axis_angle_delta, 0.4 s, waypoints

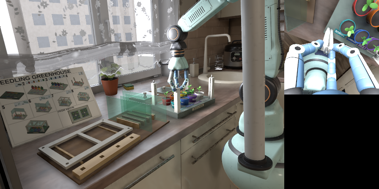R 323 43 153, -1 0 -100, -8 -100 0, 14, tips 0 -28 147, 7 5 147, -7 4 146. Base. Camera -236 773 397, 72 -63 -28, -67 -74 -7

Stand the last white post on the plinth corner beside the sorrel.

position: 0.0 0.0 2.4; rotation: -0.92 -0.39 0.02 1.0; gripper: 2.2; thumb: 0.0 -0.5 0.0; index: 0.4 0.2 0.0; middle: -0.4 0.2 0.0
